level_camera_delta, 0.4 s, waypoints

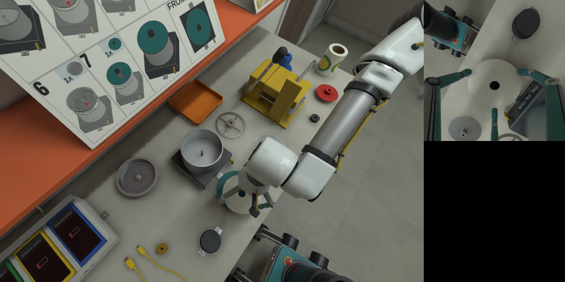R 133 661 143, 0 100 -1, -80 0 60, 122, tips 0 -67 199, 59 34 200, -58 34 200. Camera 725, 4 89 45, 100 -5 0

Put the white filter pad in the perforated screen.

R603506642500500499485t500511501i486490501m514492501
